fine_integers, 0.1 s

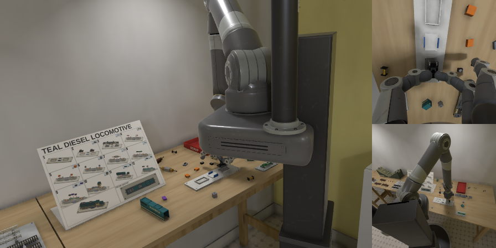R 292 -309 52, 9 -4 -100, 92 -38 9, 4, tips 0 -16 158, 30 96 176, 0 11 161, -30 98 175. Base. Camera -180 792 596, 48 -83 -29, -87 -48 -9
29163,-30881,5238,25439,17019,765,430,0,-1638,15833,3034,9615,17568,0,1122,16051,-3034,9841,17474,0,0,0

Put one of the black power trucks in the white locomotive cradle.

28662,-30695,4247,25553,16807,771,0,0,-853,15412,3034,9549,17599,0,-32,15392,-3034,9544,17632,21,0,-6
